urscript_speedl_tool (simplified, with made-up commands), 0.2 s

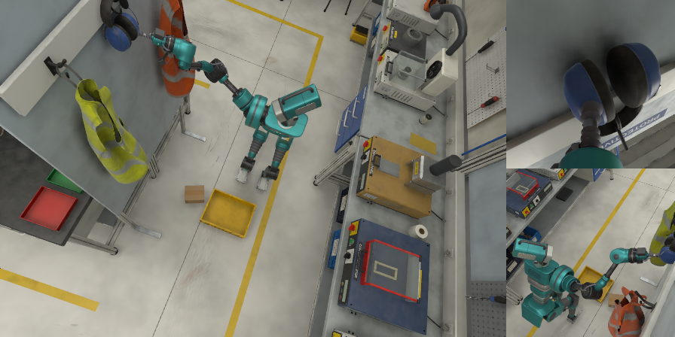R -288 819 860, -95 -31 -2, 1 2 -100, 0. Camera 2356, 17 91 38, 98 -18 0

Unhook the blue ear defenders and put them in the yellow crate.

speedl(in_tool([-0.052, 0.006, -0.018, 0.02, -0.04, -0.01]), a=5)
rq_move(255)
